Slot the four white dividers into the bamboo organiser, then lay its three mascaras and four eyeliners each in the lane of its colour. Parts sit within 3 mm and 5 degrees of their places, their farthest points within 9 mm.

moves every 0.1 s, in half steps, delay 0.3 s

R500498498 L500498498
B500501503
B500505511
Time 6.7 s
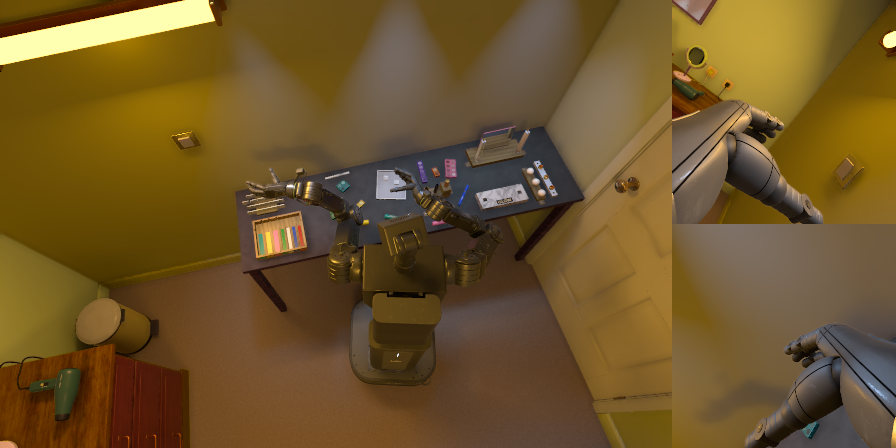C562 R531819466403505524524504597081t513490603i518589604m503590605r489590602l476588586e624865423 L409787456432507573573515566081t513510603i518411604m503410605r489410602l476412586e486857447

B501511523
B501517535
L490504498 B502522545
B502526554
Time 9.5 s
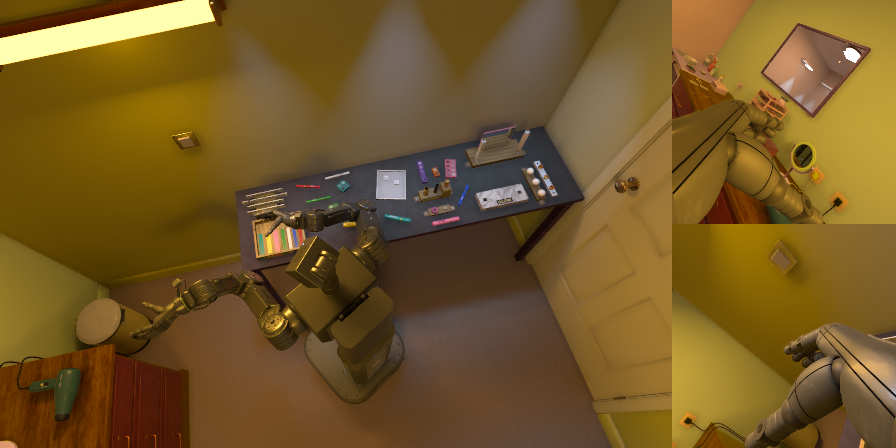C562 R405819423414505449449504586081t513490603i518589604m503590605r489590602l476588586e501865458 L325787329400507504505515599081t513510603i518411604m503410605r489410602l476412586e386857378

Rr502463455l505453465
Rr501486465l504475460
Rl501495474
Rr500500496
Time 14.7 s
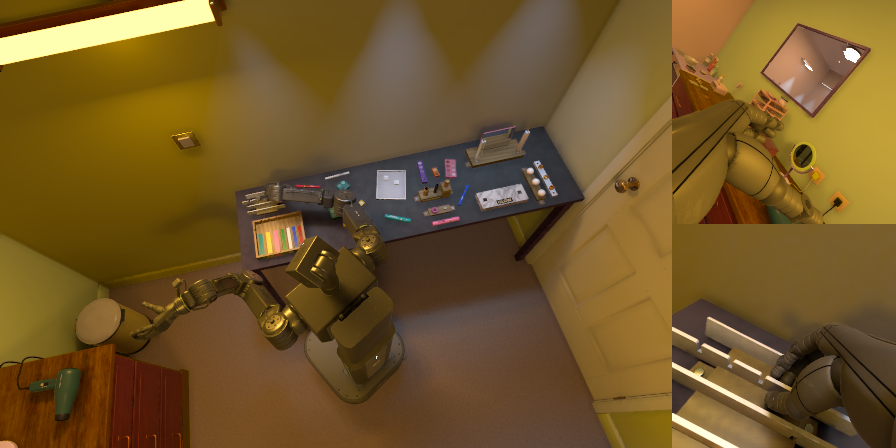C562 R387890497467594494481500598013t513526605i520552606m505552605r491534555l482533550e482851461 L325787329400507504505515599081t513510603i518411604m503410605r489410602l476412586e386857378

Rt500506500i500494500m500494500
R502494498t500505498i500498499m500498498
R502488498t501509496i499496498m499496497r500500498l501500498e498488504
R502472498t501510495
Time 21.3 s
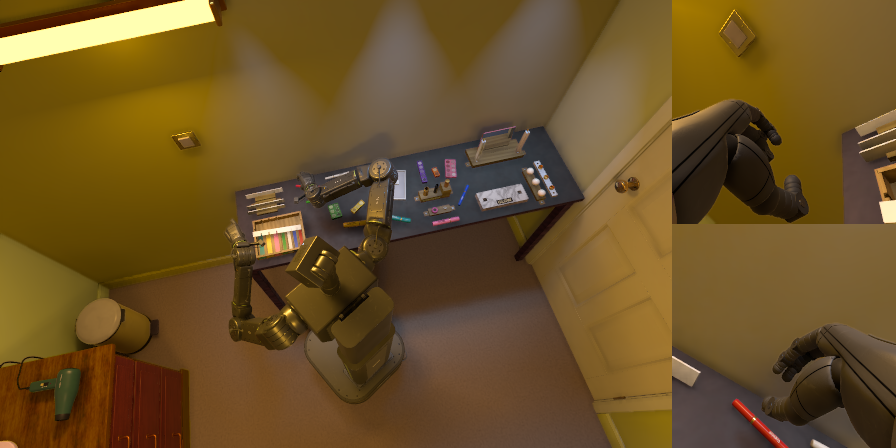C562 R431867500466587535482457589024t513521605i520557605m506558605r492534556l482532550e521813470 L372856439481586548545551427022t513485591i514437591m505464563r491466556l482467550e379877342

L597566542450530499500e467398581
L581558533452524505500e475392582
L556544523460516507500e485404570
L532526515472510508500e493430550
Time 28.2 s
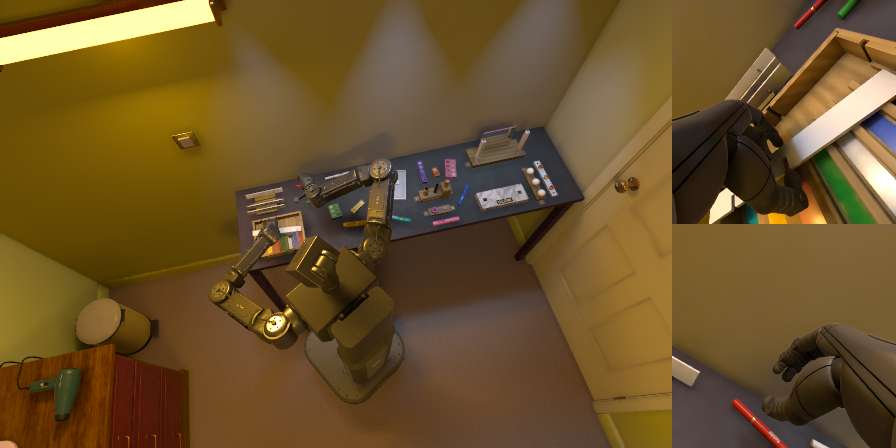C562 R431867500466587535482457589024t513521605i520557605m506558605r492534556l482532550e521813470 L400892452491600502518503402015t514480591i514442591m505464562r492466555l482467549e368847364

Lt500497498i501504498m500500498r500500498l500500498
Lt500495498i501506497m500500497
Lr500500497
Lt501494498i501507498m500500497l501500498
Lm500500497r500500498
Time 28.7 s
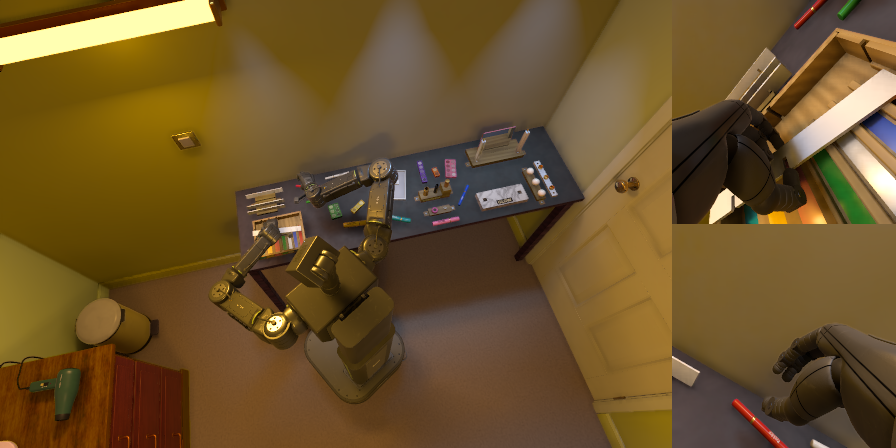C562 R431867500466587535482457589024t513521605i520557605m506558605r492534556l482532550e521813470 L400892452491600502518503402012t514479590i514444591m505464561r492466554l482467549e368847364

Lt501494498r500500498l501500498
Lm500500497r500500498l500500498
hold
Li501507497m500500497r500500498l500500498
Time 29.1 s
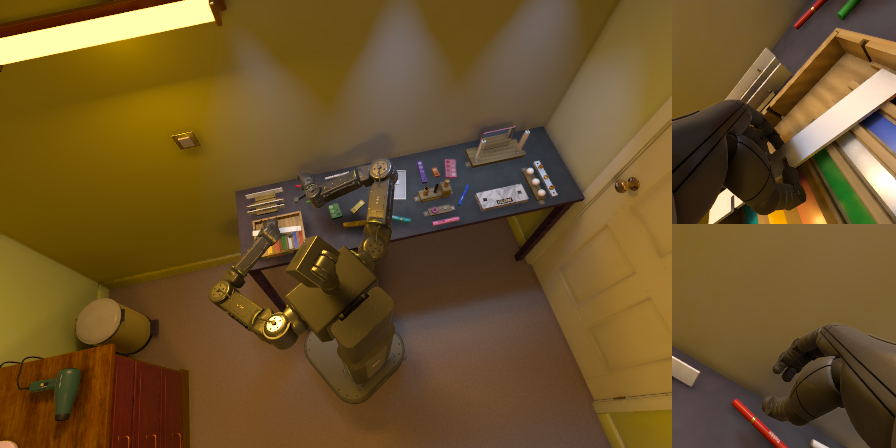C562 R431867500466587535482457589024t513521605i520557605m506558605r492534556l482532550e521813470 L400892452491600502518503402011t515478590i515445591m505464557r492466552l483467547e368847364

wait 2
L500496498m500499499r500499498l500499499
L500492498
L500480498
L500468496
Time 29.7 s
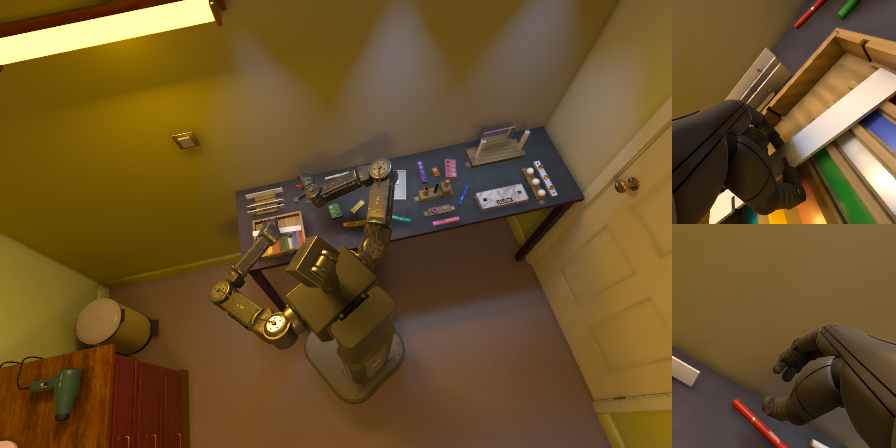C562 R431867500466587535482457589024t513521605i520557605m506558605r492534556l482532550e521813470 L400892452491600502518503402010t515477590i514445591m505464554r492466549l482467544e368847364

L500456496
L498450494498496498500r499499499l500499499
L494448490492490490500e490460506
L488448482486482484500e484444502
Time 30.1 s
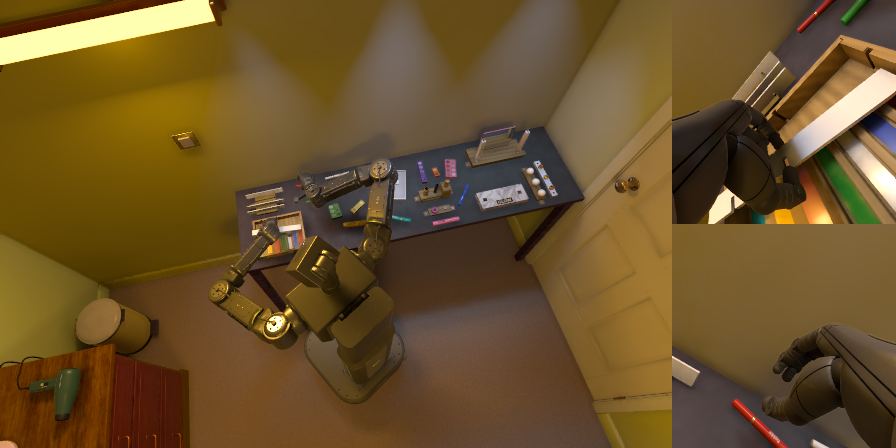C562 R431867500466587535482457589024t513521605i520557605m506558605r492534556l482532550e521813470 L400889452491600502518503402011t515477590i514445591m505463553r492465548l482466543e367846364

R500494492500498500500 L480454474482476476500e482440498
R500488484502494498500 L477460468478472472500e482440494
R499474464504484494500 L475464466478472470500e480444486
R495458444508474492500 L473466464479470468500e480446482
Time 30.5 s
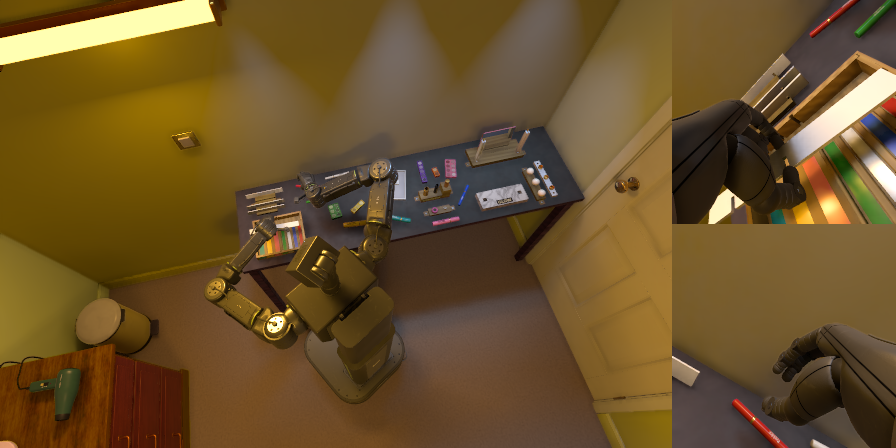C562 R431867500466587535482458589024t513521605i520557605m506558605r492534556l482532550e521813470 L399880450498600495526496403011t515477590i514445591m505463553r491464547l482465542e365838364

R493444426510468490500 L473468462481470468500e480452476
R489436412510464490500 L473468462481470466500e480454472
R486436404510462490500 L473470460483470466500e482462472
R480440400512462490500 L471472462483470466500e481462466
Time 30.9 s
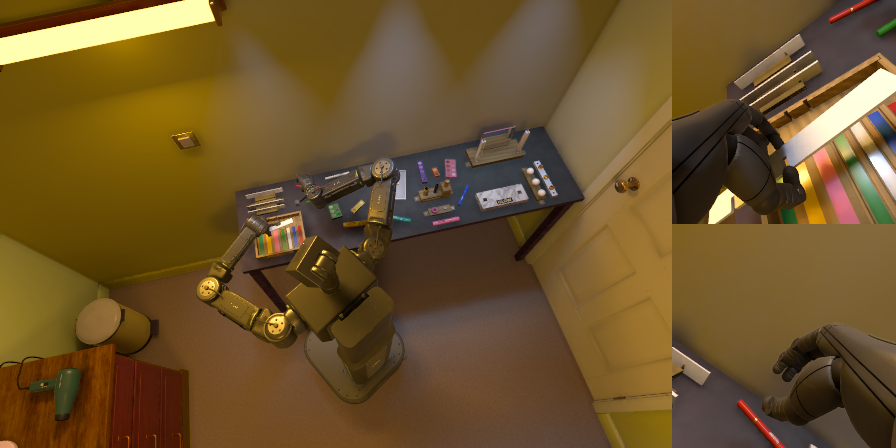C562 R430863494465587534472456585024t513521605i520557605m506558605r492534556l482532550e523811470 L395876445515598486538481409011t515477590i514445591m505463553r491464547l482465542e362831362

R474444400512462490500 L473470462485470466500e483466466
R468450397514462492500 L473472460485470466500
R460456395514462494500 L473472460487470464500
R454464393514462494500 L473472460487470464500
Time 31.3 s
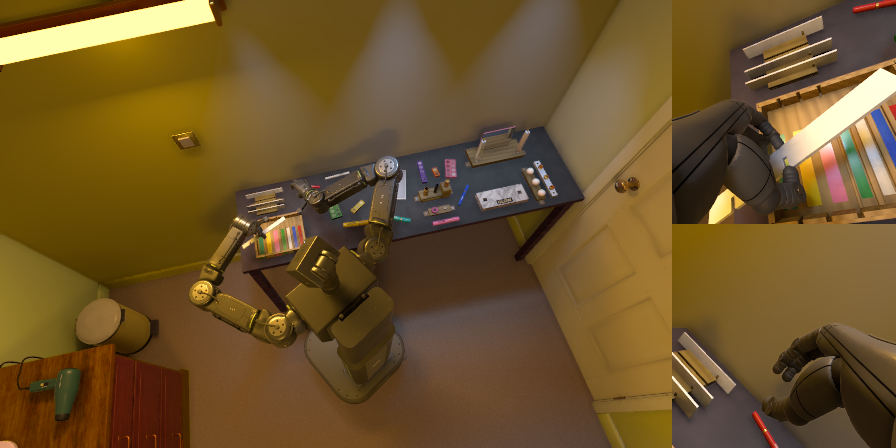C562 R427852477463587532451452573024t513521605i520557605m506558605r492534556l482532550e525805468 L391870438539590481548462421011t515477590i514445591m505463553r491464547l482465542e358823356

R444472393514462496500e432466499 L473472460489470464500e485460454
R438480393514462496500e418466497 L473472460491470464500e487452452
R430486391514462498500e404468494 L475474462491470464500e487464450
R424490389514462498500e394474492 L477476464493472464500
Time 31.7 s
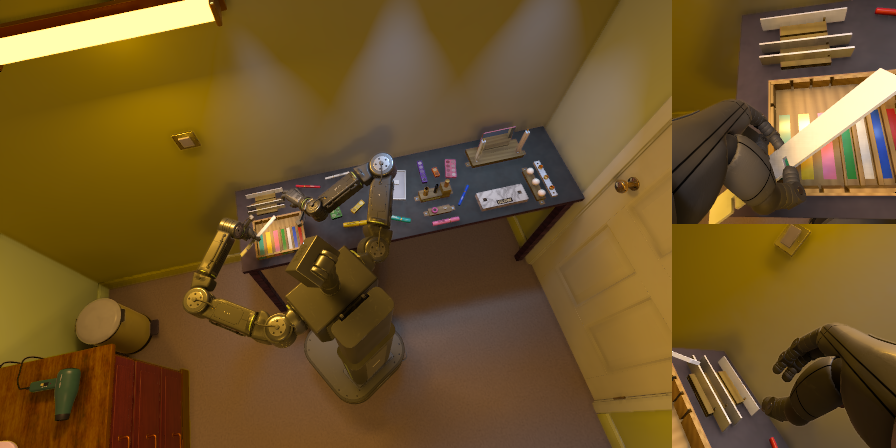C562 R421846462460586531437449559024t513521605i520557605m506558605r492534556l482532550e520801468 L388866432557580483551449431011t515477590i514445591m505463553r491464547l482465542e356822350

R416498387514462500500e382482486 L482484472494478472500
R412502389516462500500e380488480 L488490482496484480500
R414508393516462502500e386498478 L496494490
R422508403514464502500e400502476
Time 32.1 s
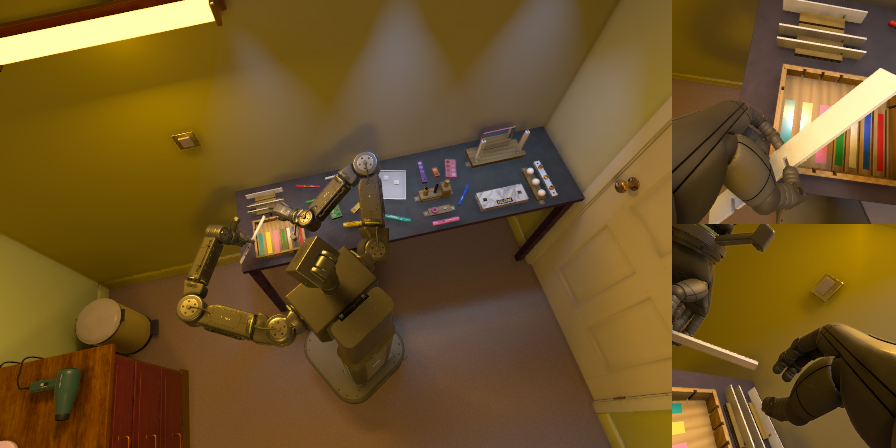C562 R407843442454584529424446537024t513521605i520557605m506558605r492534556l482532550e501795467 L384861426576565491550434443011t515477590i514445591m505463553r491464547l482465542e354816340

R441506427510470502500e430506481
R463504453506478502500e458506487
R482502478504488502500
hold
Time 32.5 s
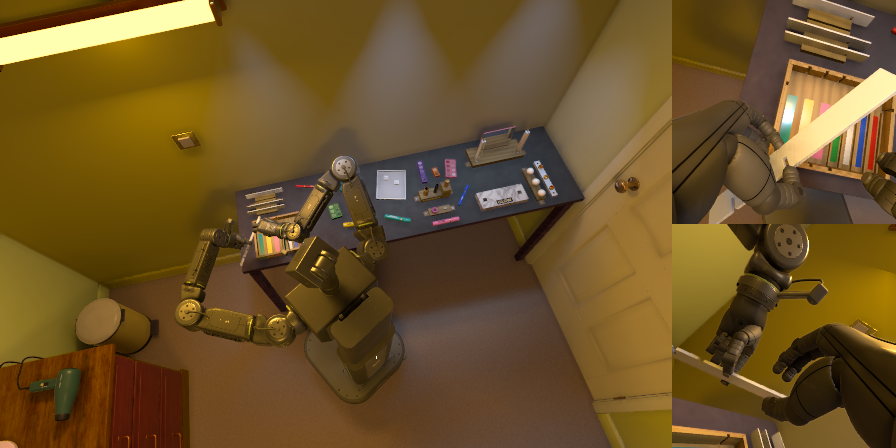C562 R395845427449582527420444519024t513521605i520557605m506558605r492534556l482532550e486794464 L383861425579561494548431446011t515477590i514445591m505463553r491464547l482465542e353817339

hold
hold
hold
hold
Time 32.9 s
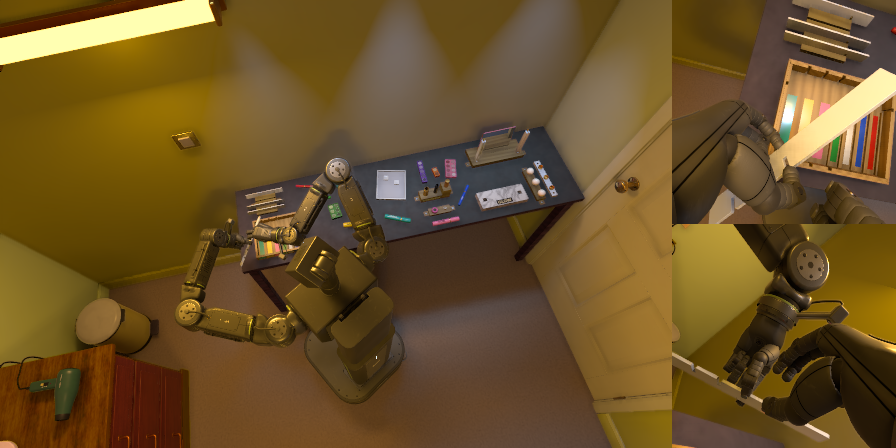C562 R391845423446581525419443511024t513521605i520557605m506558605r492534556l482532550e481794462 L383861425579561493548431446011t515477590i514445591m505463553r491464547l482465542e353817339

L504498500
R504498500
hold
hold
L502500500
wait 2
R500502502t500502500i500498500m500498500
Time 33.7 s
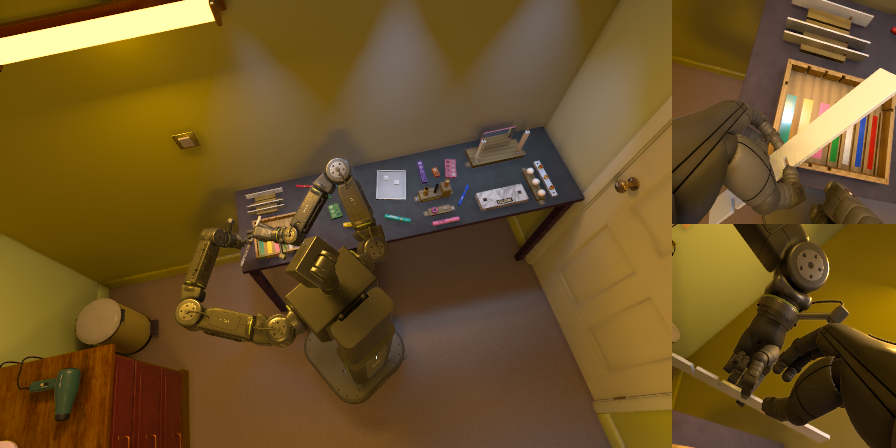C562 R392845423446581525419443511024t513521605i520557605m506558605r492534556l482532550e481794462 L384861425579561493548431446011t515477590i514445591m505463553r491464547l482465542e353817339

R498504504t500506499m500497499r500500499l500501499
R494512510t500503500i500499500m500497500l500501500
R490520516500500502500 Lt499495499r500499500
R486528522t500505499i500498500m500497499r500500499l500500499
R484532526t499500500i500501500m500499500r500500501l500499500
R484532528498498502500t500504499i500498500m500498499r499500500
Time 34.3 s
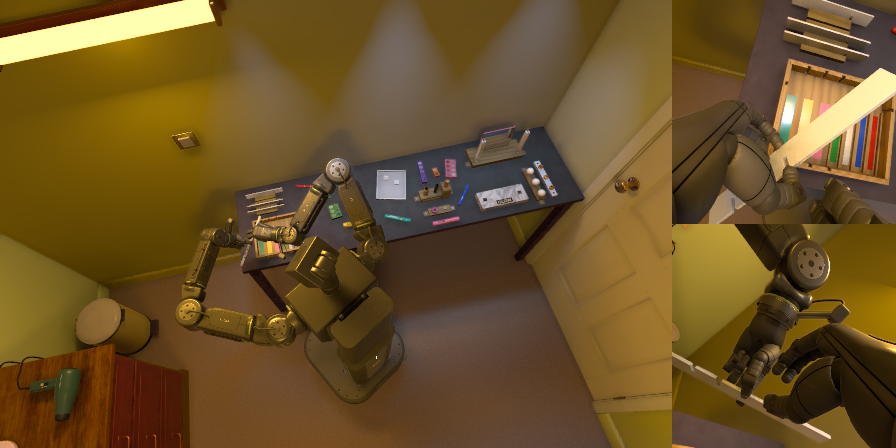C562 R391846424446581525419443512019t513524604i520556605m506555605r492534555l482533550e481796462 L384861425579561493548431446011t515477590i514445591m505463553r491464547l482465542e353817339

R484528524t500498500m500500501r500500501l500500501e498524506
R488522518t500502500m500499500
R494514512t501506498i500497499m500497499r500500498l500501498
R498506506t500499501i500499500m500501500r499500500l501500500
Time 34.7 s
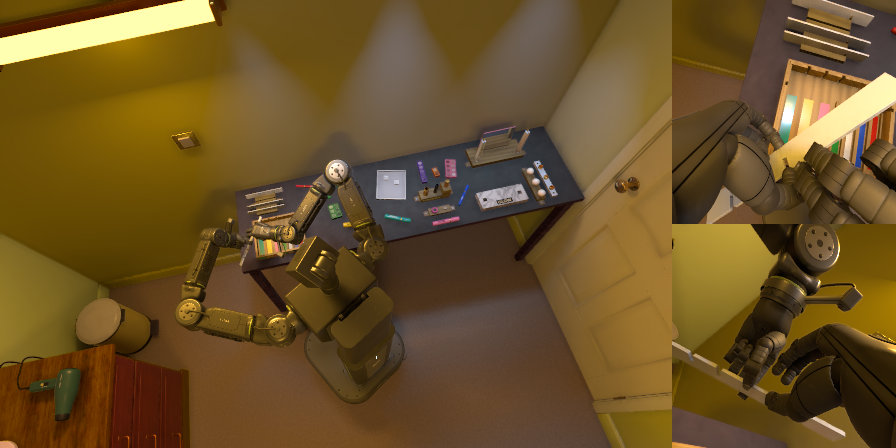C562 R388851428446580524419442511015t513527604i520555605m506553605r492534555l482532550e481801464 L384861425579561493548431446011t514478591i515445591m505463553r491464547l482465542e353817339

Rr499500500
Ri500501501m500502501r500500501l500500501
hold
Rt500499500
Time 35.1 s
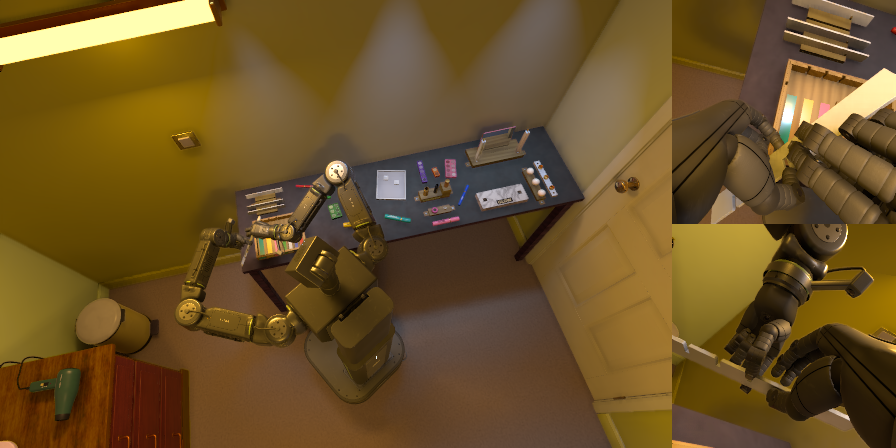C562 R386854430445580523420442511010t513530603i520553605m506552604r492534554l482533549e481802464 L384861425579561493548431446011t514478591i515445591m505463553r491464547l482465542e353817339

hold
Rt500506500i500494500m500495500
Rt500506500
Ri500494500m500495500
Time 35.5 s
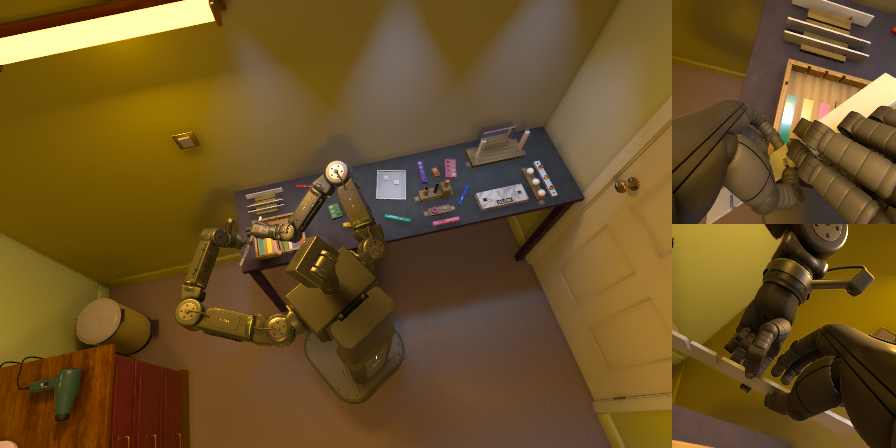C562 R386854430445580523420442511016t513525605i520554606m506554605r492534555l482533550e481802464 L384861425579561493548431446011t514478591i515445591m505463553r491464547l482465542e353817339

Rt500506500i500493500m500494500 Lt501494498
Rt500505500i500494500m500495500
Rt500506500m500494500
Rt501505498i499496498m500498498
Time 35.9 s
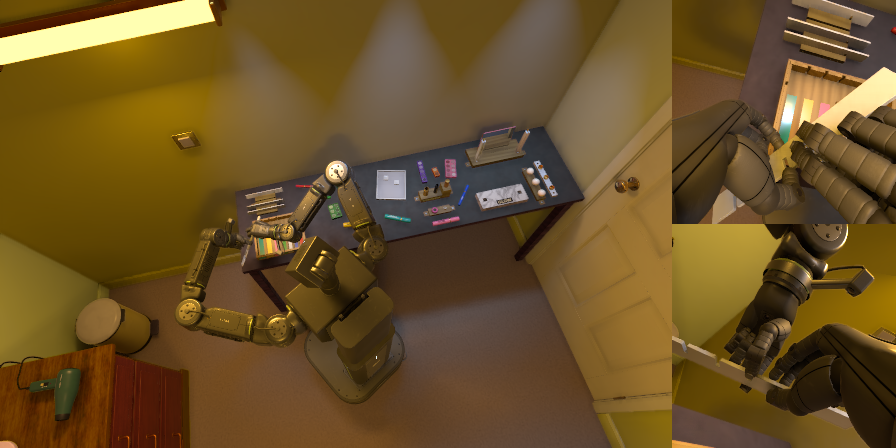C562 R386854430445580523420442511006t513530605i520548606m506549605r492534555l482533550e481802464 L384861425579561493548431446011t514478591i515445591m505463553r491464547l482465542e353817339

Rt501510496i499495498m499497497r500500498l500500499
Rt501512495m499497497l501500498
Ri498494498m499495498r500500497
Rl501500498
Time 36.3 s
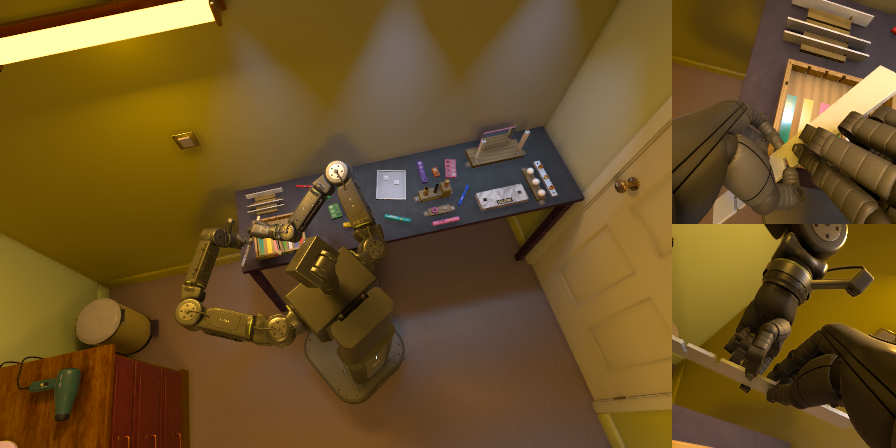C562 R386854430445580523420442511001t512532606i520544606m506545606r492534555l482533550e481802464 L384861425579561493548431446011t514478591i515445591m505463553r491464547l482465542e353817339

Ri498493498r500500498l501500498
hold
Rr500500498l500500498
Lt501496498i501505498
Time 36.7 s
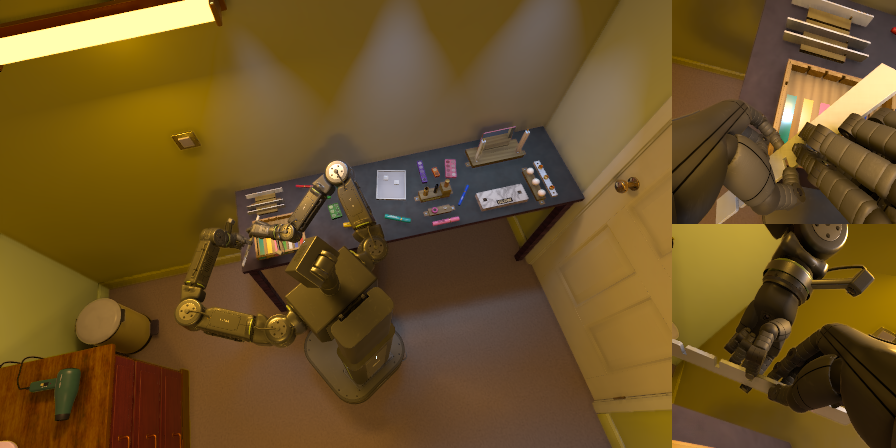C562 R386854430445580523420442511000t512533605i520544606m505546605r492534553l482533548e480802464 L384861425579561493548431446011t514478591i515445591m505463553r491464547l482465542e353817339

Lt500498499i500502499
Rr500500498l500500498 Lt500501500i500499500
Lt500502500i500499500
Lt500502500i500499500
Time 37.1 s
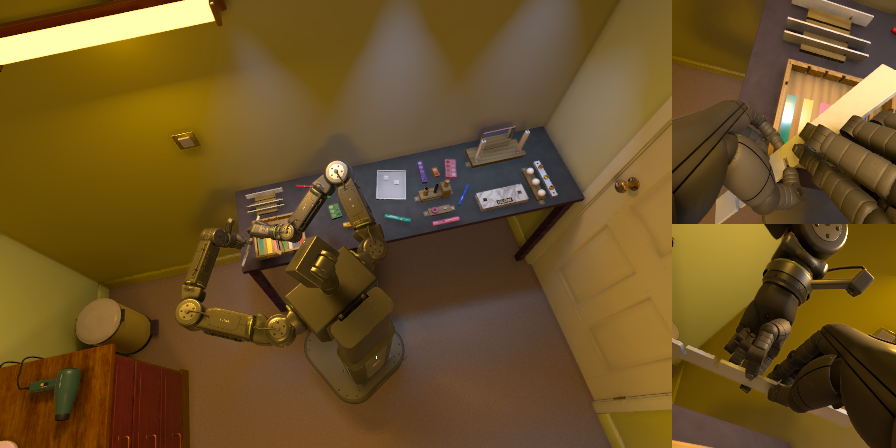C562 R386854430445580523420442511000t512532605i520544606m505545605r492534551l482533545e481802464 L384861425579561493548431446011t514478591i515445591m505463553r491464547l482465542e353817339

Lt500503500i500498500
Rr500501499l500501499 Lt499506500i499494500m500500501r500501501l500501501
Lt499507500i499492500m500501505r500500503
Lt499504500i499494500m500501506r500501504l500501503
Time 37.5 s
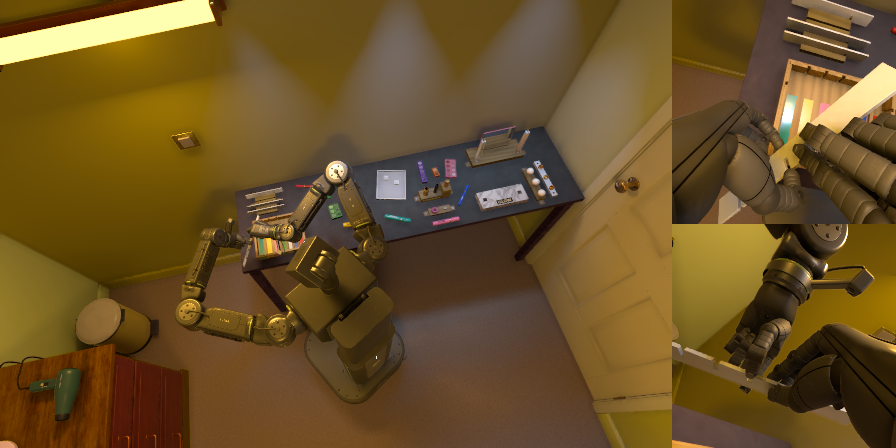C562 R386854430445580523420442511000t512532605i520543606m505545605r492533549l482533544e481802464 L384861425579561493548431446014t514480591i514443592m505463553r491464547l482465542e353817339

Lm500501506r500503504l501502504
Rt503511497i499495498r500501499l500501500 Lm500500505r500502505l501501505
hold
Lr500499503l500500503
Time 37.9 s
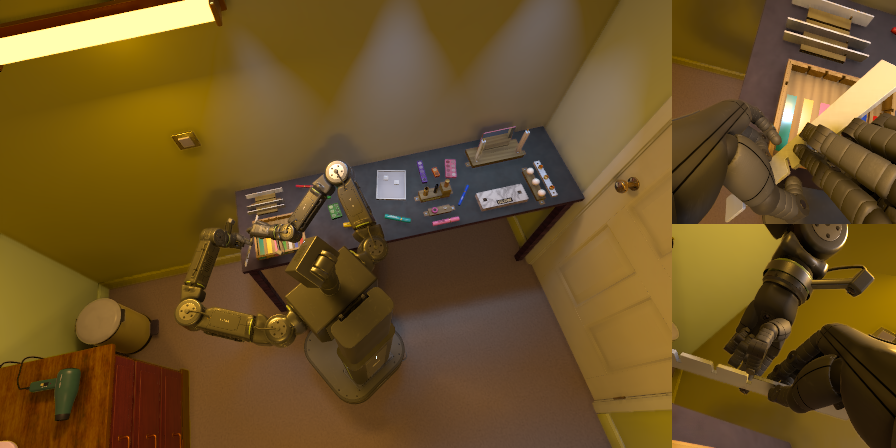C562 R386854430445580523420442511000t512532605i520543606m505546605r492534548l482534543e481802464 L384861425579561493548431446024t513486591i513436592m505464559r491465551l482466545e353817339

L500496500r500500502
L494492500
L482482500
Rt503513496i499498499r499501500 L470472502e502484504
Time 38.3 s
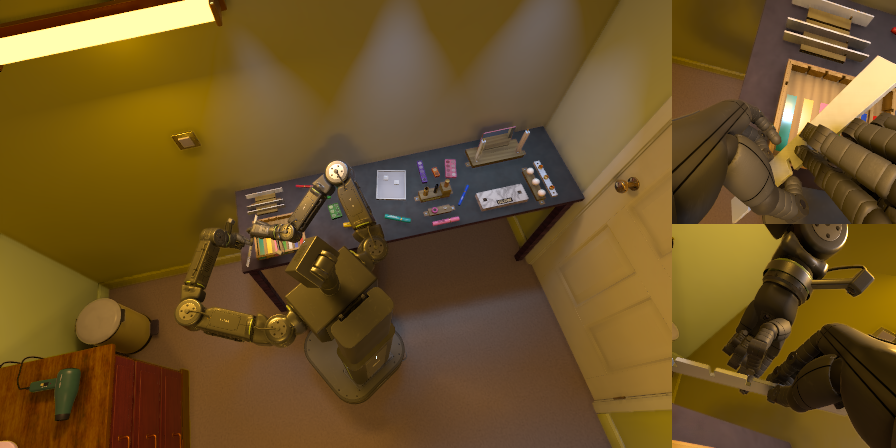C562 R386854430445580523420442511000t512531605i520542605m505545605r492535547l482535543e481802464 L384861425579561493548431446024t513486591i513435592m505464562r491466555l482467549e353817339

L458464503e502482504
L452460503e504478506
L448458501502498500500e502486500
L448460495506494502500e500486488
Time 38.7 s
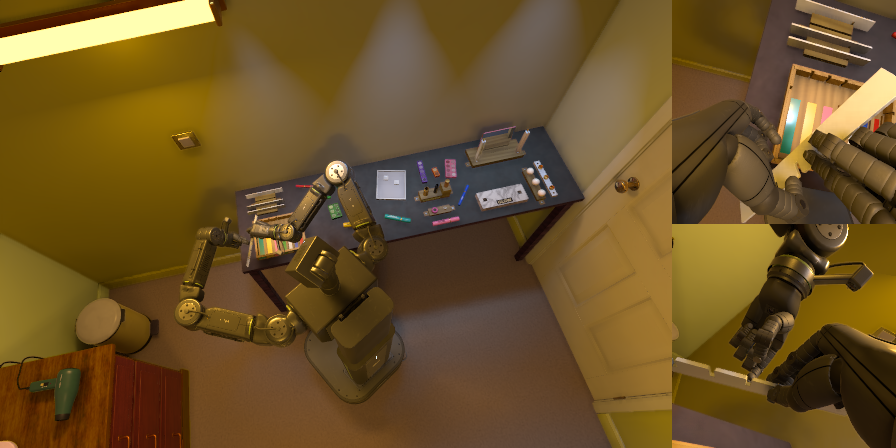C562 R386854430445580523420442511000t512531605i520542605m505545605r491536547l482535543e480802464 L379857426579561493548431446024t513486591i513435592m505464562r492466555l482467550e354815339

R504500500498504498500 L452464481514484506500e495490456
R506502504496508496500 L455472465520476510500e491496428
R510506510490518492500 L457478451526470512500
R516510518486528488500 L457482443528468514500
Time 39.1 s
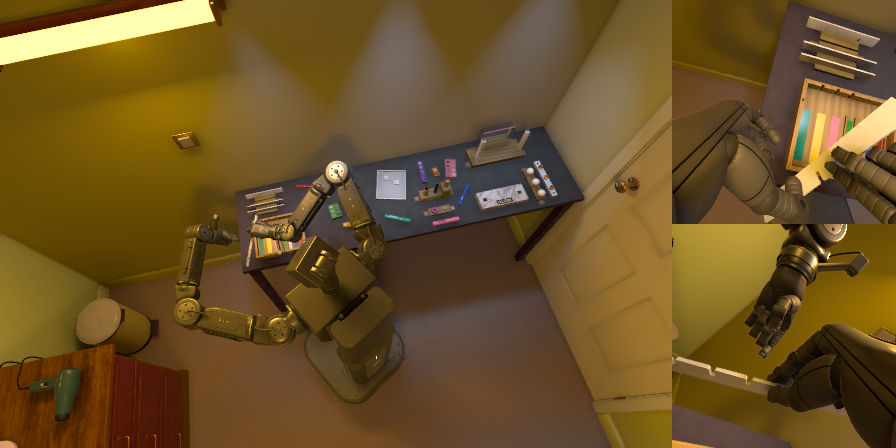C562 R386854430445580523420442511000t512531605i520542605m505546605r491536547l482535543e481802464 L371851426579561496550433445024t513486591i513435592m505464562r492466555l482467550e354813339

R522516526480534486500 L457484439530468516500
R525520534478538486500 L459484439528468518500
R527520536476540486500e500502500 L459484439528466518500
R529520538474540488500e504498500 L461484439528466520500
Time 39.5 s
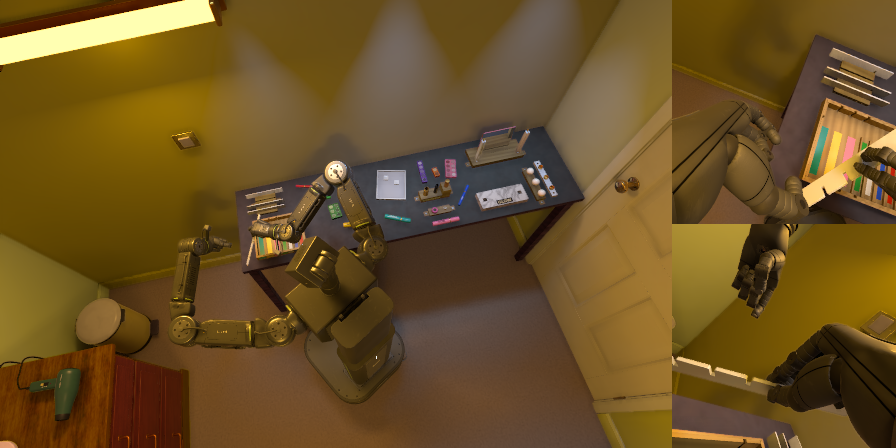C562 R388855432452584524419447523000t512531605i520542605m505546605r491536547l482535543e480802464 L364848419573566518563444446024t513486591i513435592m505464562r492466555l482467550e353813325

R529520538474540488500e506502502 L461484439526466520500
R529522538472540490500e508506504 L461484439524468522500
R529522538472540492500e508502504 L463484441524468522500
R529522538472540494500e508488500 L463486441524468524500
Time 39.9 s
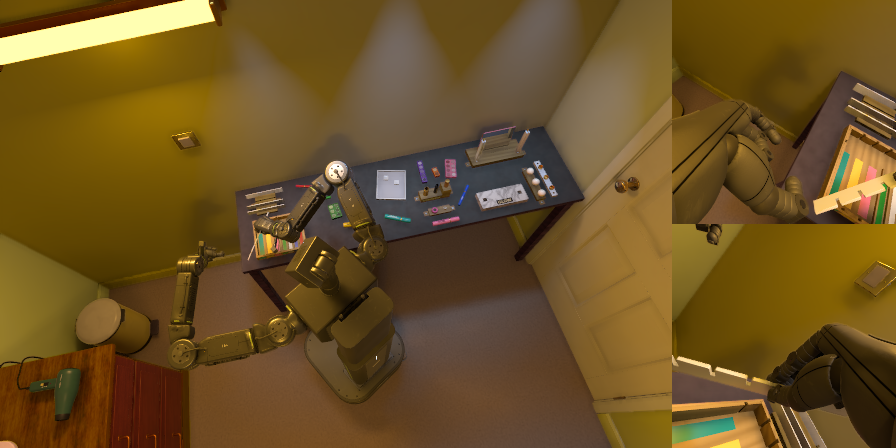C562 R392859438464591521423458547000t512531605i520542605m505546605r491536547l482535543e480802464 L356846410560569541579461452024t513486591i513435592m505464562r492466555l482467550e355815306

R531522539472540496500e506480496 L463486441522466524500
R531522539472540498500e508478496 L463486441522466526500
R531522541472540500500e514490502 L465486445520466526500
R531522541472540502500 L471488452518470526500
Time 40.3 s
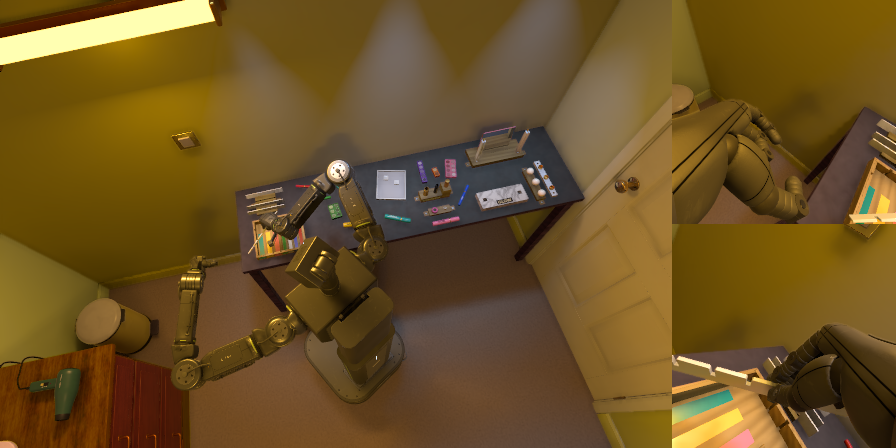C562 R397863444472595513434471570000t512532605i520542605m505546605r491536547l482535543e482802465 L348844400541568560591478464024t513486591i513435592m505464562r492466555l482467550e360818292

R531522541472540504500 L481490466514476520500
R531524541472538506500 L488492478510484514500
R531524541472538508500t504513496
R531524539474538508500 L500496496502496504500
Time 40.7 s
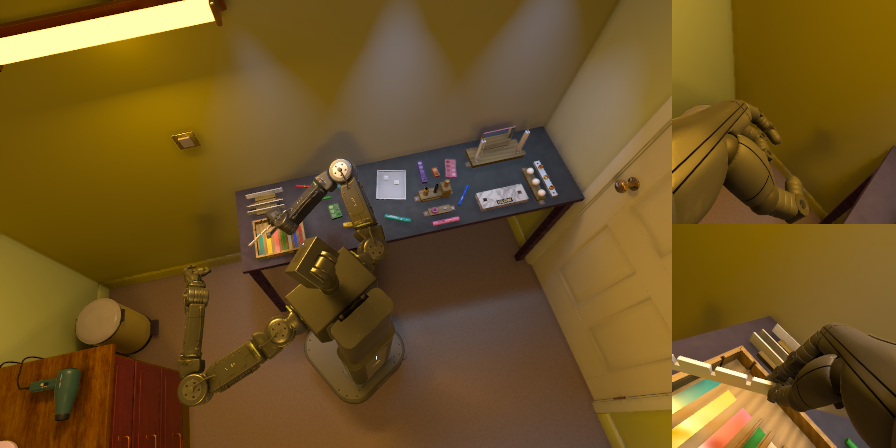C562 R401867451474597504452484586000t512532605i520542605m505546605r491536547l482535543e484800465 L342842392519566573598494480024t513486591i513435592m505464562r492466555l482467550e366820281

R529522534474538510500e530524512
R528522530478536510500e526522510
R520528520482526508500e518520508
R514532512490518506500
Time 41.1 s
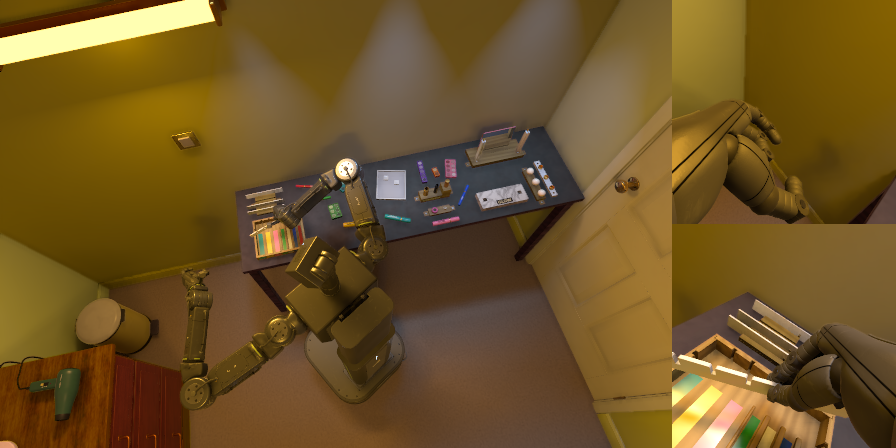C562 R406871457470595494472497596000t512532605i520542606m505546605r491536547l482535543e489804468 L340841390512564576599500485024t513486591i513435592m505464562r492466555l482467550e368821278

R508530506
R504524502
hold
hold
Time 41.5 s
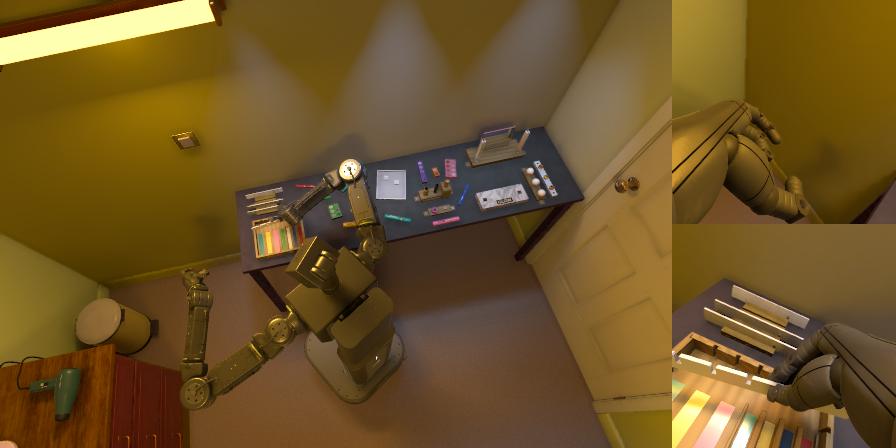C562 R409876460465593490487506599000t512532605i520543606m505546605r491536547l482535543e493808469 L340841390512564576599500485024t513486591i513435592m505464562r492466555l482467550e368821278

hold
hold
R504504500498504502500
R504508502496508502500
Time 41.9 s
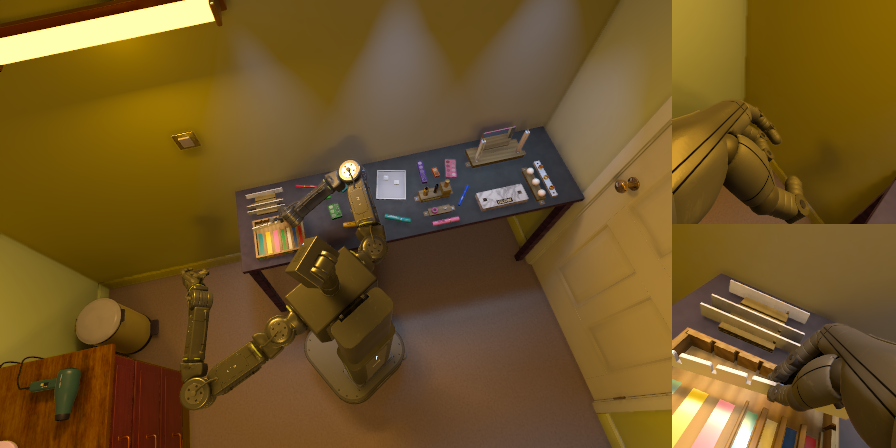C562 R409878460465593490488506599000t512532605i520543606m505546605r491536547l482535543e492810469 L340841390512564576599500485024t513486591i513435592m505464562r492466555l482467550e368821278

R504510502494512504500
R504510504494514504500
hold
hold
hold
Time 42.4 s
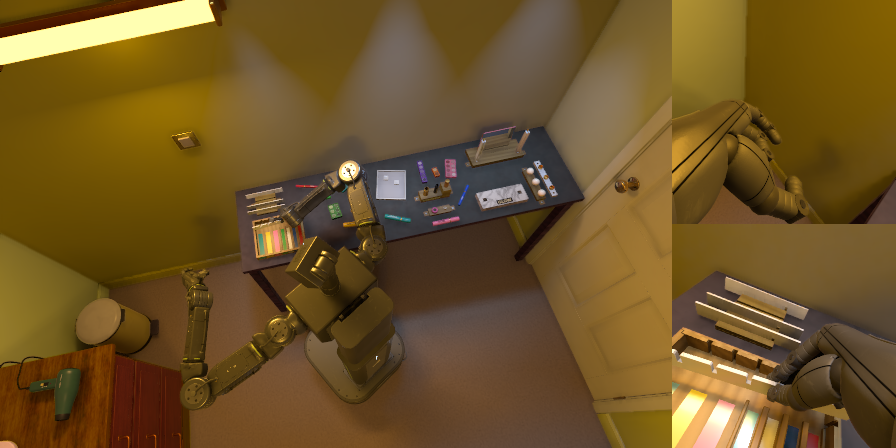C562 R409880461463592490492508599000t512532605i520543606m505546605r491536547l482535543e492811470 L340841390512564576599500485024t513486591i513435592m505464562r492466555l482467550e368821278

hold
R502500500496500498500
R502502502494498496500
R502502502492496496500
R502502502492496496500
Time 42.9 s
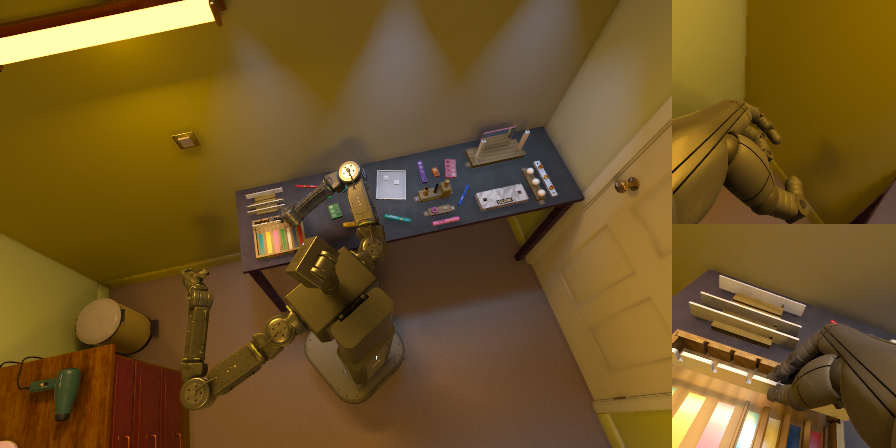C562 R409880461462592490495509599000t512532605i520543606m505546605r491536547l482535543e492812470 L340841390512564576599500485024t513486591i513435592m505464562r492466555l482467550e368821278

R502504502494498494500
R502504502498500492500
R500504500502502494500
R500504498502506496500
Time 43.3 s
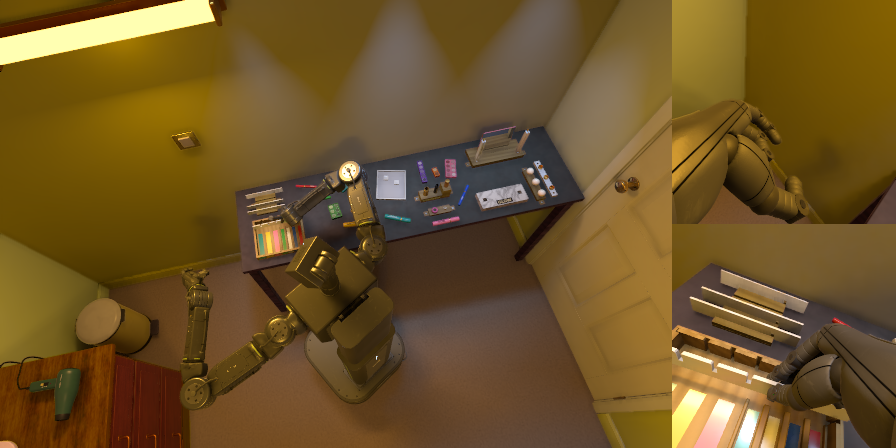C562 R409881461464592486494513599000t512532605i520543606m505546605r491536547l482535543e492812470 L340841390512564576599500485024t513486591i513435592m505464562r492466555l482467550e368821278

R502504498504508498500e480488494
R502502498504508500500
R502502496508504504500t502513495e484484494
R502502496514500506500e484486494
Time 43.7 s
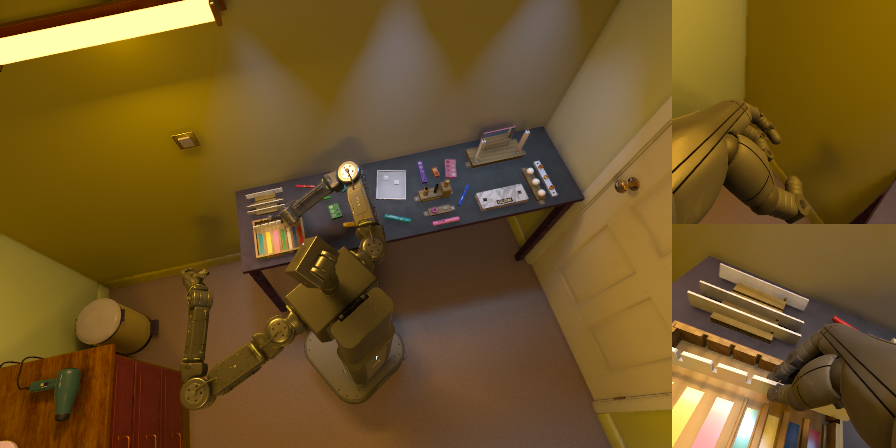C562 R409882461468594486495513599000t512532605i520543606m505546606r491536547l482535543e491812469 L340841390512564576599500485024t513486591i513435592m505464562r492466555l482467550e368821278

R502504496518496508500
R502506494518494510500
R502506494518494510500
R502506494518494510500
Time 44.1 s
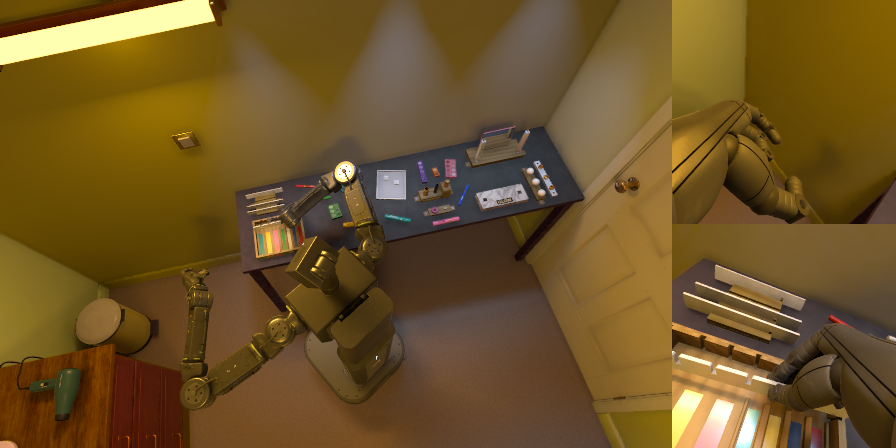C562 R409882461466594491498509600000t512532605i520543606m505546606r491536547l482535543e488810468 L340841390512564576599500485024t513486591i513435592m505464562r492466555l482467550e368821278

R502504494
R500502494506500506500
R500500494500502504500
R500500494496502502500
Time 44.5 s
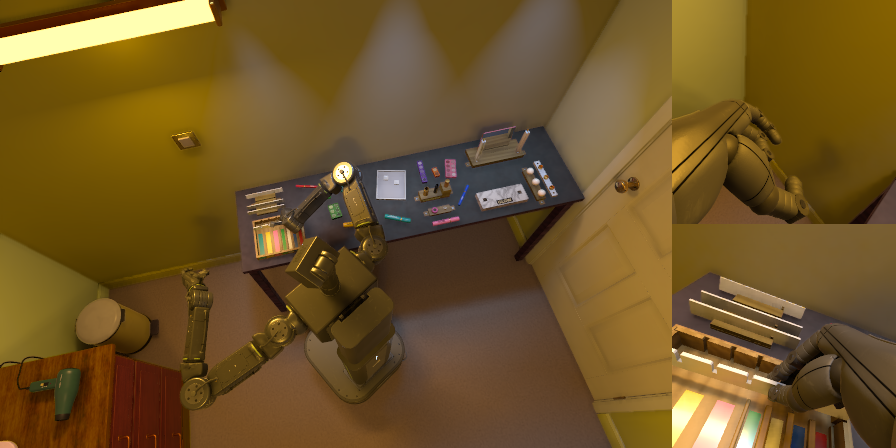C562 R409884460461592500494498600000t512532605i520543606m505546606r491536547l482535543e487811468 L340841390512564576599500485024t513486591i513435592m505464562r492466555l482467550e368821278

R502500498492500500500e504494500
R502500504486500500500
R500500508484500498500
R500500508484498498500e518512506
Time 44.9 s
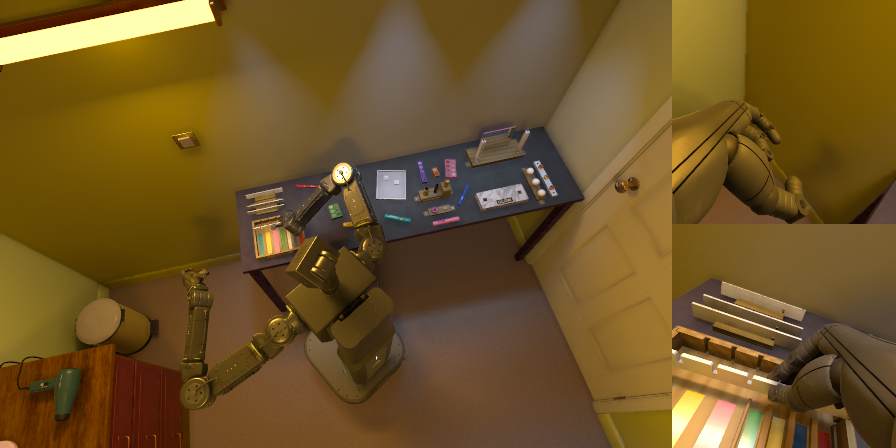C562 R408884460459591501495497600000t512533605i520543606m505546606r491536547l482535543e486811468 L340841390512564576599500485024t513486591i513435592m505464562r492466555l482467550e368821278

R502504504492498498500e514514506
R504508500500500500500
Rt503512496i498495498m500494497
hold
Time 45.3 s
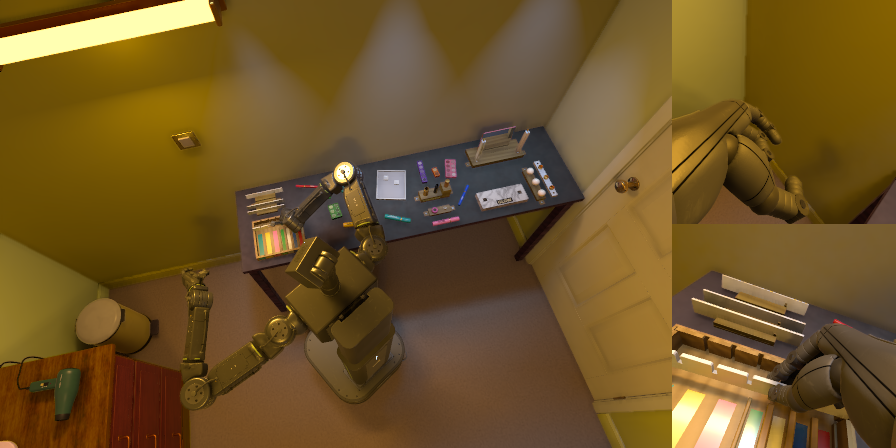C562 R408884460460591494495505600000t512533605i520543606m505546606r491536547l482535543e488811469 L340841390512564576599500485024t513486591i513435592m505464562r492466555l482467550e368821278

hold
hold
R502506500502500502500t504519492i499494497m499493496
R502512500504500502500t505524489i498491496m499490495
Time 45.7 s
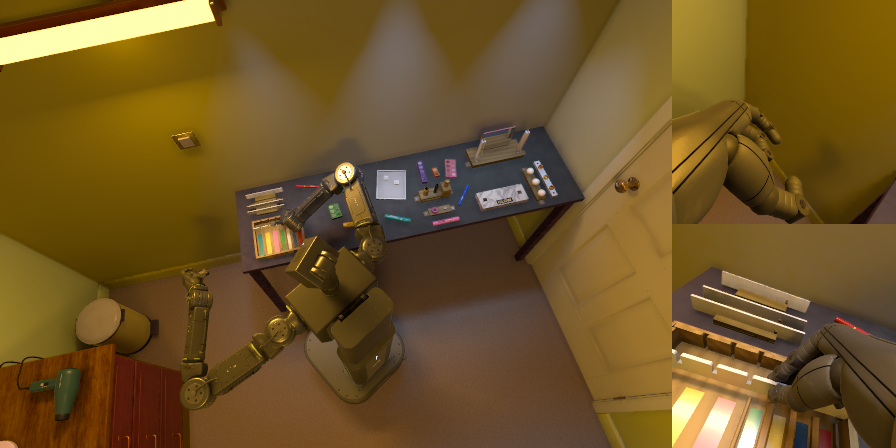C562 R408885460460592493495505600000t512532605i520543606m505546605r491536547l482535543e489813469 L340841390512564576599500485024t513486591i513435592m505464562r492466555l482467550e368821278

R504516500504500504500t505525489
R504518498504500504500
R504520498504500504500t504524489i497491496
R502518498506500504500
